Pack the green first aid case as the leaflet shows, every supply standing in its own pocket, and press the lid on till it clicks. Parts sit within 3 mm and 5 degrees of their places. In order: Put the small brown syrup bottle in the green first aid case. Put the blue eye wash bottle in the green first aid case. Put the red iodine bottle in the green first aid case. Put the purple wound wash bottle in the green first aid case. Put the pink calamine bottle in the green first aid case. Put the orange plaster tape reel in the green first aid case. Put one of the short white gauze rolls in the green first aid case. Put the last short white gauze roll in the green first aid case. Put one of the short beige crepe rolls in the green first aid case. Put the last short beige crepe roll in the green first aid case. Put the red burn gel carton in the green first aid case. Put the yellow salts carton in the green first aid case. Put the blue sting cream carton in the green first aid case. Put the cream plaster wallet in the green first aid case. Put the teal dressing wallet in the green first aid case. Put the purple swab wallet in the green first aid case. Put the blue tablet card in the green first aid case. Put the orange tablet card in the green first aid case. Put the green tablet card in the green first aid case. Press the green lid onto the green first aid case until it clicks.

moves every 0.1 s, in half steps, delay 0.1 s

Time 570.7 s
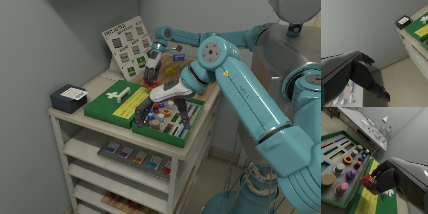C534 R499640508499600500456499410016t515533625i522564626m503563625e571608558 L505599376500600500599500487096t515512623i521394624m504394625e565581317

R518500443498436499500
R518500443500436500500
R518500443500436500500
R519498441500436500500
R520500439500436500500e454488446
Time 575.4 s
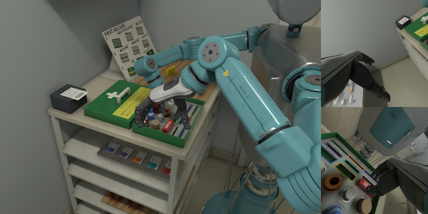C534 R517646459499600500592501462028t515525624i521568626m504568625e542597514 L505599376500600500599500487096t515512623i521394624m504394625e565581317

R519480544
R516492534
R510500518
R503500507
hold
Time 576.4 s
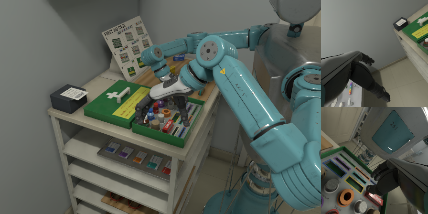C534 R526644476500600500590500457027t515526625i521568626m504568625e554598531 L507599387500600500598500482096t515512623i521394624m504394625e564582325

B473468457
B479475467
B490487483
hold
hold
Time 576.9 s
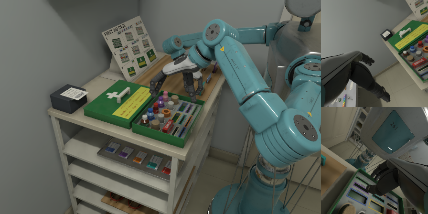C534 R542643497500600500585500448027t515526625i521568626m504568625e574598548 L513599409500600500596500472096t515512623i521394624m504394625e563581341

hold
hold
hold
hold
hold
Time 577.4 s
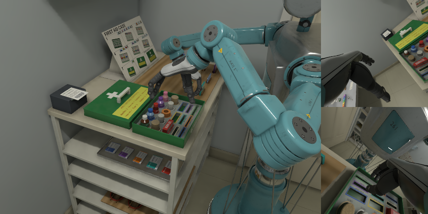C534 R541644496500600500586500448027t515526625i521568626m504568625e573598547 L513599408500600500596500472096t515512623i521394624m504394625e563582341

hold
R497494519500508500500t500499500m500501500
R493490541500518500500t500497500i500502500m500503500
R490492560500534500500
R489498572500550500500
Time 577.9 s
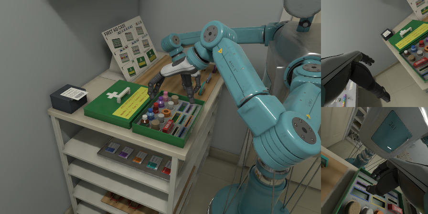C534 R539642503500600500578500437031t515524625i521569626m504570625e576597554 L513599408500600500596500472096t515512623i521394624m504394625e563582341

R487502575500560500500
R486504572500562500500
R490504567500564500500e554500564
R490504563500564500500e556498560
R491504558500564500500e556498553
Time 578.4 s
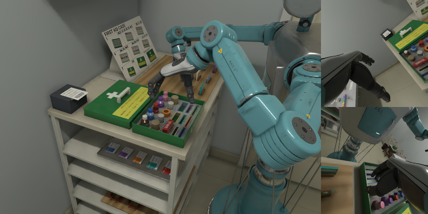C534 R537643520500600500537500407033t515523625i521570626m504571625e587598568 L513599408500600500596500472096t515512623i521394624m504394625e563582341

R490506556500564500500e558500547
R491504554500564500500e562500545
R491504554499564502500e558498540
R491506554500564500500
R492506552500564500500
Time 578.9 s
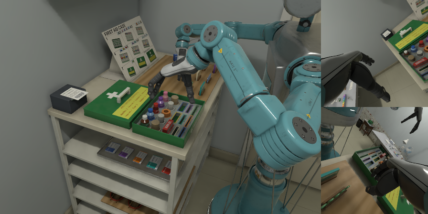C534 R534644536500600500473500404033t515523625i521570626m504571625e604598582 L513599409500600500596500472096t515512623i521394624m504394625e563581341

R493504551500564500500
R491504551499566502500
R491506551499566502500
R492506552500564500500
R492504552500564500500
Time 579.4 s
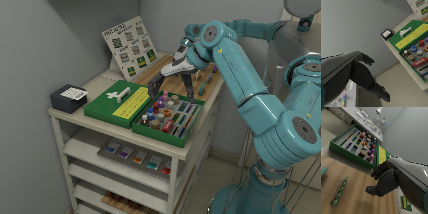C534 R532645548500600500428499431033t515523625i521570626m504571625e615597587 L513599409500600500596500472096t515512623i521394624m504394625e563581341

R491504551500564500500e526484512
R491506551500564500500
R491504554500566500500
R492506557500566500500
R491506558500566500500
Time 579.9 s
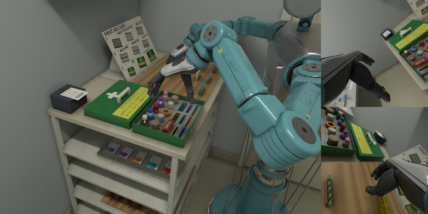C534 R529647562500600500401500483033t515523625i521570626m504571625e621594590 L513599408500600500596500472096t515512623i521394624m504394625e563582341

R489506562500566500500
R487506563500564500500
R488508566500562500500
R489510569500560500500
R490510567502552501500
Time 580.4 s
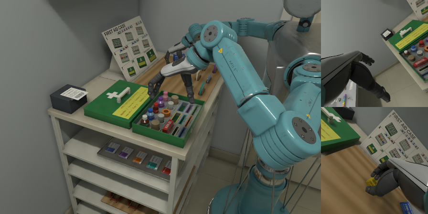C534 R526648579500600499408500540033t515523625i521570626m504571625e620595589 L513599408500600500596500472096t515512623i521394624m504394625e563582341

R491512558503540499500
R494514539501524498500
R496512521500510500500
R498508511
hold
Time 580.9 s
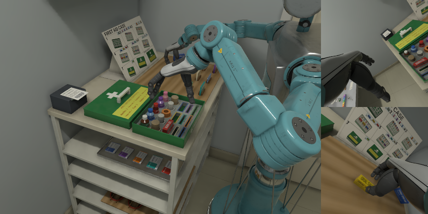C534 R525651590500600500422500562033t515523625i521570626m504571625e616597587 L513599409500600500596500472096t515512623i521394624m504394625e563582341

hold
hold
hold
hold
hold
R498500499
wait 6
R498512499
R497526498
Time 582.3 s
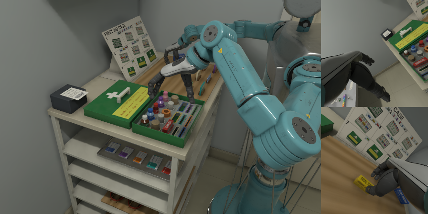C534 R524652590500600500421500562033t515523625i521570626m504571625e616598587 L513599408500600500596500472096t515512623i521394624m504394625e563582341

R497532498e493506496
R498530499e495504497
R500520500
R502516501
hold
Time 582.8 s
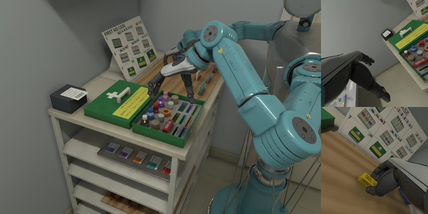C534 R524659590500600500421500562033t515523625i521570626m504571625e615600586 L513599409500600500596500472096t515512623i521394624m504394625e563581341

R500502500
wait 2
Rt501507500i500495500m500496501
Rt500507500i501495500m500495500
Rt500507500i501495500m500495499
Rt500508499i500494499m500494498
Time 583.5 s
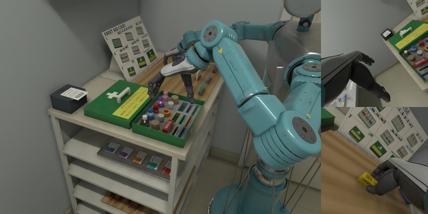C534 R524659590500600500421500562025t516527625i522567626m504568626e615600586 L513599408500600500596500472096t515512623i521394624m504394625e563581341

Rt501508499i500494498m500494498
Rt501509499i499494499m500495499
Rt500510498i499493498m500495499
Rt500511498m500495499
Rt499511497
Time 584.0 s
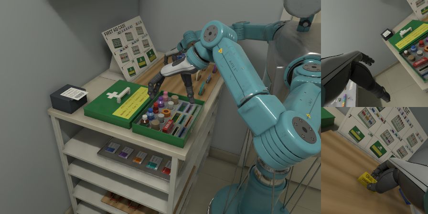C534 R524659590500600500421500562016t516532625i522563626m504563625e615600586 L513599408500600500596500472096t515512623i521394624m504394625e563581341

Rt498511497m500495498
hold
hold
R499480497
R500456493
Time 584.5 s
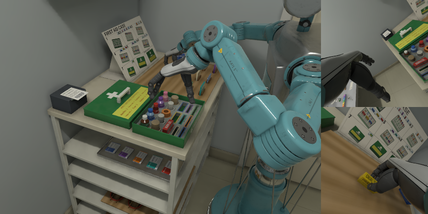C534 R524659590500600500421500562016t514532625i521562625m503562625e615600586 L513599408500600500596500472096t515512623i521394624m504394625e563581341

R501438477
R501434455
R499442428501498498500
R499454406501496498500
R499470392500494500500e467494488
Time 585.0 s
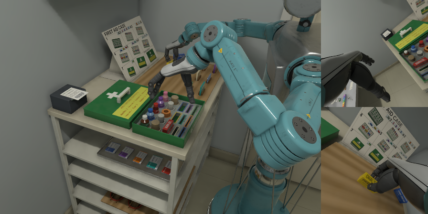C534 R524644578500600500421500561016t514532625i521562625m503563625e613596586 L513599409500600500596500472096t515512623i521394624m504394625e563581341

R498482389500492500500e460498484
R499492387500492500500e455506478
R499498387500492500500e452510471
R500500386500492500500e446510465
R500500386498492499500e442512460
